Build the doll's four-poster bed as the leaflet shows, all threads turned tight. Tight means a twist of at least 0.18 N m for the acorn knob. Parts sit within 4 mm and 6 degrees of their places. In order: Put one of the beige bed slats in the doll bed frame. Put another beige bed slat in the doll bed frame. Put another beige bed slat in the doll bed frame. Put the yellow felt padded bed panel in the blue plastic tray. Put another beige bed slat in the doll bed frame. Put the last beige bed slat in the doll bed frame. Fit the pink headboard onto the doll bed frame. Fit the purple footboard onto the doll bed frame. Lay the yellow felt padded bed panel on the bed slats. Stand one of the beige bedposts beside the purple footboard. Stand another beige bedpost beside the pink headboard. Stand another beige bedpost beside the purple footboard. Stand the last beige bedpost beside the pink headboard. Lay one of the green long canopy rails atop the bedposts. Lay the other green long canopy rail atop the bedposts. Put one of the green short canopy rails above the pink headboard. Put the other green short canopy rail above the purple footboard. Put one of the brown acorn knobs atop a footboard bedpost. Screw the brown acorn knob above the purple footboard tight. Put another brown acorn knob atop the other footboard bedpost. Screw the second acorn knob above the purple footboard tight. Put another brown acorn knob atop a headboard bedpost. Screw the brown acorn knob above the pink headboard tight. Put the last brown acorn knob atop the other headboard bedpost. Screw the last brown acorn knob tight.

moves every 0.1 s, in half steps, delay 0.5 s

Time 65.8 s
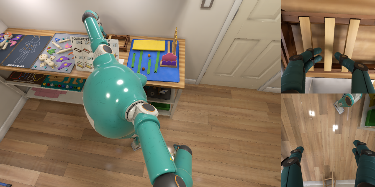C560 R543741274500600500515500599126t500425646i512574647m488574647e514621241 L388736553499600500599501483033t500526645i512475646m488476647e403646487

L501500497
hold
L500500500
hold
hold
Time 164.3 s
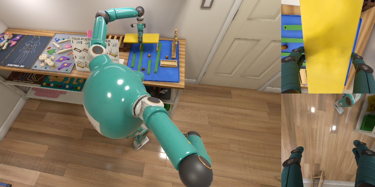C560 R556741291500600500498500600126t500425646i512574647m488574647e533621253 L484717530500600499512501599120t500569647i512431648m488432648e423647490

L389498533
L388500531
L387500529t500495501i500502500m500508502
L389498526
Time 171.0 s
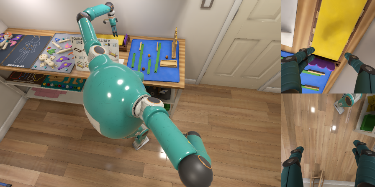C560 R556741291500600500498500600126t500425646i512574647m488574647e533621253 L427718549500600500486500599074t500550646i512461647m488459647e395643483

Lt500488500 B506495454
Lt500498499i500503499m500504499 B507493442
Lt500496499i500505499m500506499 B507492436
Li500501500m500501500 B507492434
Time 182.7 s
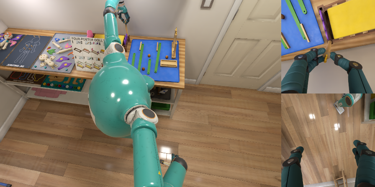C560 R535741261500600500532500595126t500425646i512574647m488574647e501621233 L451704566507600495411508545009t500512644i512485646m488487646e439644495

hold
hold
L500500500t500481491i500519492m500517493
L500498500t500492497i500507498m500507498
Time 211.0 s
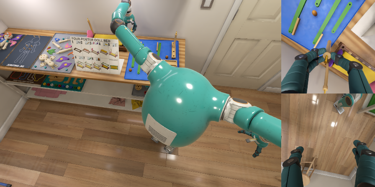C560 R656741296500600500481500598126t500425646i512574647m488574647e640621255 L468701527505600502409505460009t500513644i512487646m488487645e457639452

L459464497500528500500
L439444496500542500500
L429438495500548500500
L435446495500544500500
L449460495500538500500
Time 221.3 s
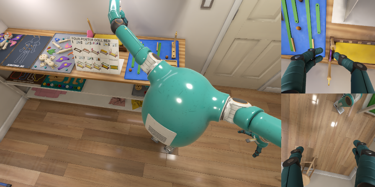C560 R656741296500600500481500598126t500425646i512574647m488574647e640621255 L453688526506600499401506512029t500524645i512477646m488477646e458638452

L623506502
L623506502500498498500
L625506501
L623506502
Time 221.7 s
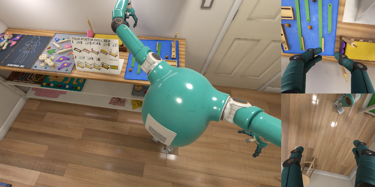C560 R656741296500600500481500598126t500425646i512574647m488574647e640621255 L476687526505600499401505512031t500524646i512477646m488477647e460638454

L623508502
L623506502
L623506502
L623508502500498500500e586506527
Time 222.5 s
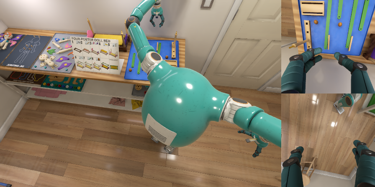C560 R656741296500600499481500598126t500425646i512574647m488574647e640621255 L531690527506600499401506512031t500524646i512476646m488477647e485646468

L563538502
L531540502
L508526501
hold
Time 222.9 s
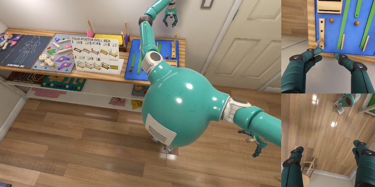C560 R656741296500600500481500598126t500425646i512574647m488574647e640621255 L557692527506600499401506511031t500524646i512476646m488477647e506647472

L500500500
L502500500500500498500
L500506500
L500530498
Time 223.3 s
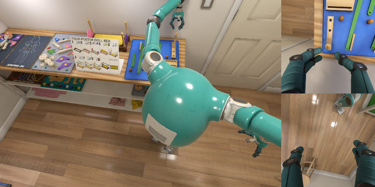C560 R656741296500600500481500598126t500425646i512574647m488574647e640621255 L566699528505600499401505511031t500524646i512476646m488477647e514650472

L501556496
L501566496
L501558496500498500500
L500534498
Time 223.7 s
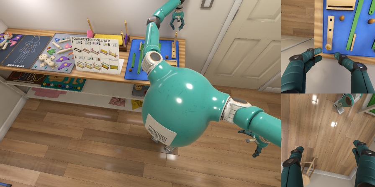C560 R656741296500600500481500598126t500425646i512574647m488574647e640621255 L566700528506600499401506511031t500524646i512476646m488477647e514651472

hold
L500500500
hold
hold
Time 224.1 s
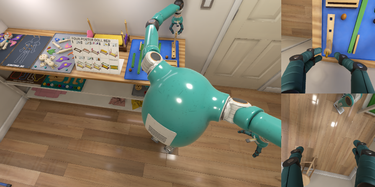C560 R656741296500600500481500598126t500425646i512574647m488574647e640621255 L566712527506600499401506510031t500524646i512476646m488477647e512657472

hold
Lt500491500i500507501m500509500
Lt500489500i500511501m500511500
Lt500492500i500508501m500504500
Lt500492497i500506498m500507498
Lt500483492i500512494m500514494
Lt500475486i500519490m500522490
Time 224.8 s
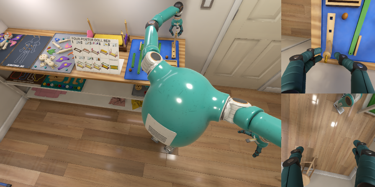C560 R656741296500600500481500598126t500425646i512574647m488574647e640621255 L566714527506600499401506510031t500524646i512477646m488477647e512657472

Lt500474486i500520491m500522490
Lt500480490i500515494m500517493
Lt500483492i500513495m500515494
hold
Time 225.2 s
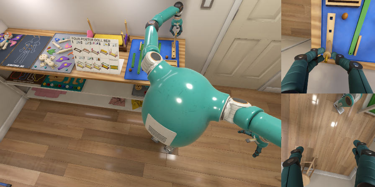C560 R656741296500600500481500598126t500425646i512574647m488574647e640621255 L566714527506600499401506510013t500515645i512484647m488485647e512657472

hold
hold
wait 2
L500500498
hold
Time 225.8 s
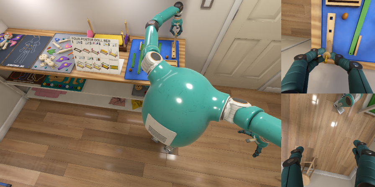C560 R656741296500600500481500598126t500425646i512574647m488574647e640621255 L566714527506600499401506510010t500513644i512486646m488486646e512657472

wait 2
L500478500
L498454500
L498438500
L500442500
L500462500
hold
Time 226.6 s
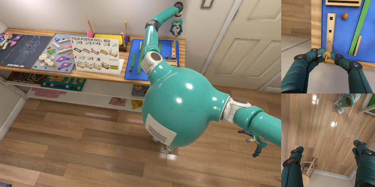C560 R656741296500600500481500598126t500425646i512574647m488574647e640621255 L566713526506600499401506510010t500513644i512486646m488486646e511657472

L500500500
hold
hold
L500500500 B499502500
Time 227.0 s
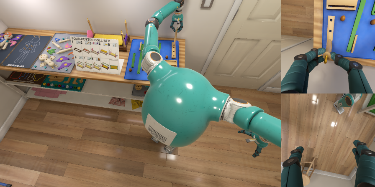C560 R656741296500600500481500598126t500425646i512574647m488574647e640621255 L566701526507600499401507510010t500513644i512486646m488486646e512651472

B497505500
B495509500
B493513500
B491516500
B489519500
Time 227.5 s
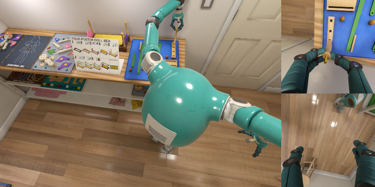C560 R656741296500600500481500598126t500425646i512574647m488574647e640621255 L566701526506600499401506510010t500513644i512486646m488486646e512651472

B487522500
B485526500
B484528500
B482530500
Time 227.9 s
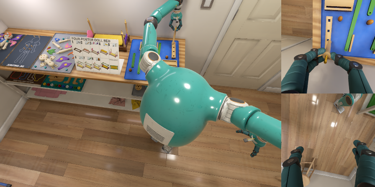C560 R651741297500600500481500598126t500425646i512574647m488574647e634621256 L561701527506600499401506510010t500513644i512486646m488486646e506651473

B481533500
B480535499
B480536499
B479537500
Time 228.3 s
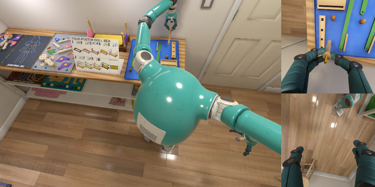C560 R639741299500600500481500598126t500425646i512574647m488574647e621621258 L550701529506600499401506510010t500513644i512486646m488486646e494651475

B478538500
B478538500
B478539500
B478539500
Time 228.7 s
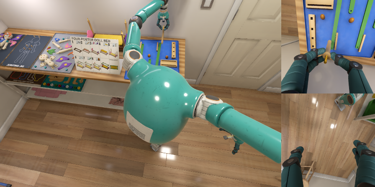C560 R622741301500600500482500598126t500425646i512574647m488574647e604621261 L533701532506600499401506510010t500513644i512486646m488486646e477651478

B478538500
B479537500
B479535500
B480534499
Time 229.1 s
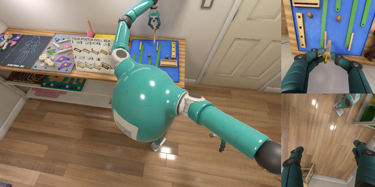C560 R603741305500600500482500598126t500425646i512574647m488574647e585621264 L514701535506600499401506510010t500513644i512486646m488486646e458651481

B482532499
B483530500
B484528500
Lm500516493 B486525500
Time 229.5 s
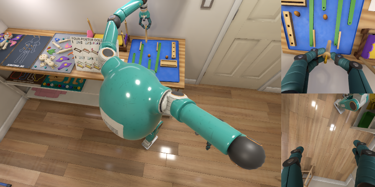C560 R585741308500600500482500598126t500425646i512574647m488574647e567621267 L495701538506600499401506510010t500513644i512486646m488486646e439651484

B487522500
B489519500
B491516500
B493512500
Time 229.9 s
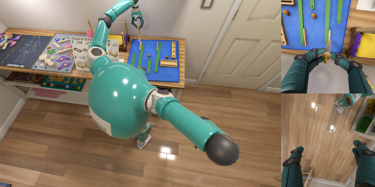C560 R569741310500600500482500598126t500425646i512574647m488574647e551621269 L480701541506600499401506510010t500513644i512486646m488486646e424651487

B495508500
B498504500
hold
hold
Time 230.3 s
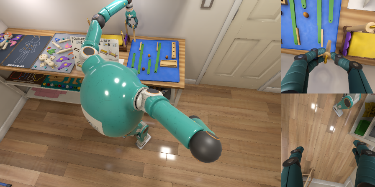C560 R557741312500600500482500598126t500425646i512574647m488574647e542621271 L468701543506600499401507510010t500513644i512486646m488486646e415651489

hold
hold
hold
L486476500
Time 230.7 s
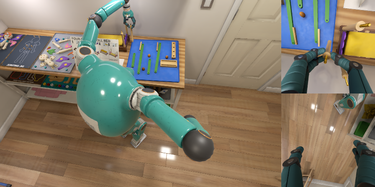C560 R555741313500600500482500598126t500425646i512574647m488574647e539621272 L466701543506600499401507510010t500513644i512486646m488486646e412651489

L469450498
L449432497
L433430497500502500500
L415440498
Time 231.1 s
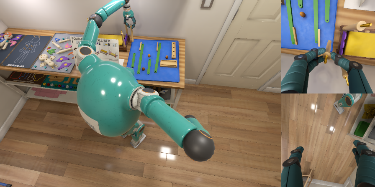C560 R555741313500600500482500598126t500425646i512574647m488574647e539621272 L466701543506600499401506510010t500513644i512486646m488486646e412651489

L402456495500502500500
L388474495
L382486494498502502500
L380492494
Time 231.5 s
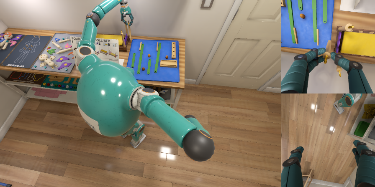C560 R555741313500600500482500598126t500425646i512574647m488574647e539621272 L458690543506600500401507510010t500513644i512486646m488486646e404645488

L380494494500502500500
L380496494500502500500
L380496494500502500500
L380496496500502500500
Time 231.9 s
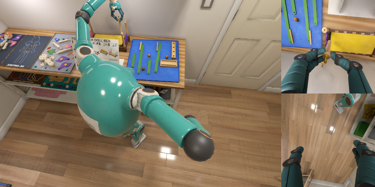C560 R555741313500600500482500598126t500425646i512574647m488574647e539621272 L436681542506600500401506511010t500513644i512486646m488486646e385642485

L380494496500502500500
L378494495498502502500
L380496494500502502500
L386498495500502500500
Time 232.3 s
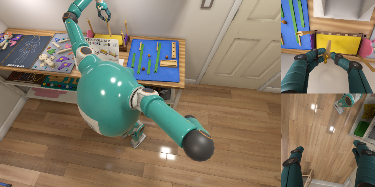C560 R555741313500600500482500598126t500425646i512574647m488574647e539621272 L410680540506600499401506513010t500513644i512486646m488486646e368639477

L393502497500502500500
L405518497
L421536497500502502500
L443556498
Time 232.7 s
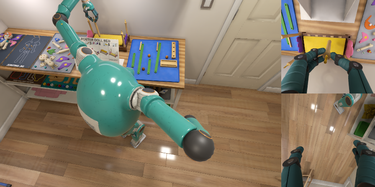C560 R555741313500600500482500598126t500425646i512574647m488574647e539621272 L383679539506600499401506515010t500513644i512486646m488486646e358635468

L464570499
L482568498
L496558499500500500500i500512496m500517493
L500534500
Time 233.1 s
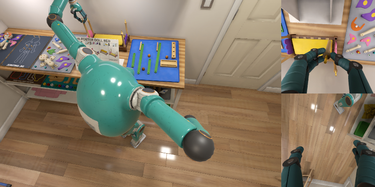C560 R555741313500600500482500598126t500425646i512574647m488574647e539621272 L361681538506600499401506516010t500513644i512486646m488486646e355634464

Lm500517492
L500500500i500513495
hold
L500500502
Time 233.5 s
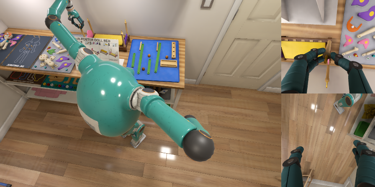C560 R555741313500600500482500598126t500425646i512574647m488574647e539621272 L354695538505600499402505517010t500513644i512486646m488486646e353635463

L499504508498500498500
L500508514497502494500
L502510512
L501510504
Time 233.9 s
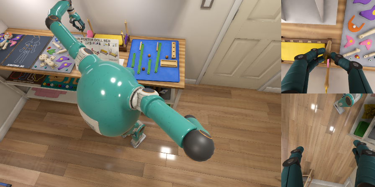C560 R555741313500600500482500598126t500425646i512574647m488574647e539621272 L354698538505600499402506517010t500513644i512486646m488486646e353635464

hold
hold
hold
hold
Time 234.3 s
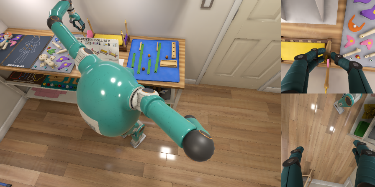C560 R555741313500600500482500598126t500425646i512574647m488574647e539621272 L354699540508600498402508517010t500513644i512486646m488486646e355638467

L500500498
L497498496t500481491i500515494m500519491
Lt500482492i500514495m500518492
L500500498t500483492i500513495m500517492
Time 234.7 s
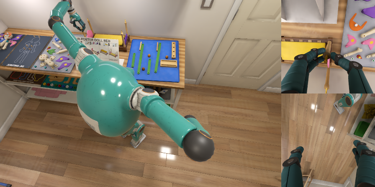C560 R555741313500600500482500598126t500425646i512574647m488574647e539621272 L354700540508600498402508517010t500513644i512486646m488487646e355638466

L500504500
L500506500t500483492
L500508500
L500510500
L500510500
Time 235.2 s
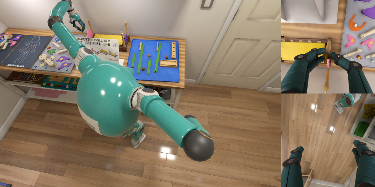C560 R555741313500600500482500598126t500425646i512574647m488574647e539621272 L354700539508600498402508517010t500513644i512486646m488487646e355638466

L502510500
L500510500
L500512500
L500512500
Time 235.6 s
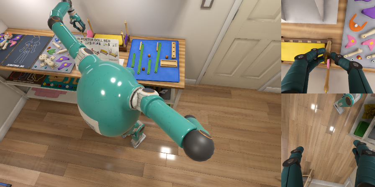C560 R555741313500600500482500598126t500425646i512574647m488574647e539621272 L353702539508600498402508517010t500513644i512486646m488487646e355638466

L500512500
L500508500
L500500500t500480490i500514494m500519491
Lt500478488i500517493m500521490
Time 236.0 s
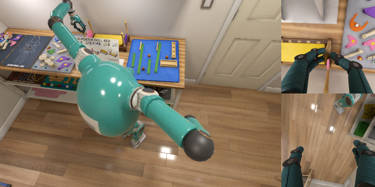C560 R555741313500600500482500598126t500425646i512574647m488574647e539621272 L354704539508600498402508517010t500513644i512486646m488487646e354639466

hold
Lt500478489
hold
hold
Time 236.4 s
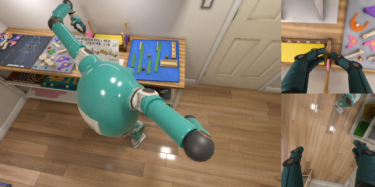C560 R555741312500600500482500598126t500425646i512574647m488574647e539621272 L354704539508600498402508517010t500513644i512486646m488487645e354639466

Lt500482491i500513495m500516493
Lt500483493i500512496m500516494
Lt500502503i500495503m500497503
Lt500532508i500466506m500471507
Lt500555503i500450503m500453505
Lt500553500i500450499m500454501
Lt500535494i500468495
Lt500517495i500482495m500478494
Lt500508497i500492497
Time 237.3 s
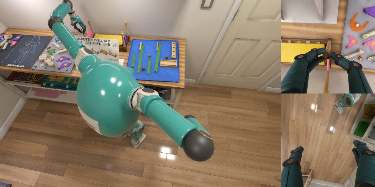C560 R555741313500600500482500598126t500425646i512574647m488574647e539621272 L354704539508600498402508517013t500514646i512484647m488485647e355639466

hold
Lt500502499
hold
hold
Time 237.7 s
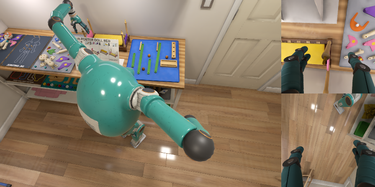C560 R555741313500600500482500598126t500425646i512574647m488574647e539621272 L354705539508600498402508517117t500569648i512432649m488438651e355639466

hold
hold
L500496500t500499500i500501500m500501500
L500476500t500491500i500509500m500509500
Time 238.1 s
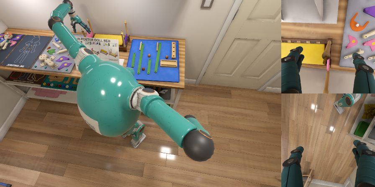C560 R555741313500600500482500598126t500425646i512574647m488574647e539621272 L354705539508600498402508517126t500575646i512426647m488427647e355639466

L500454500t500488500i500512500m500511500
L500440500t500489500i500511500m500510500
L500438500t500491499i500510499m500510499
L500460500t500493500i500511500m500510500
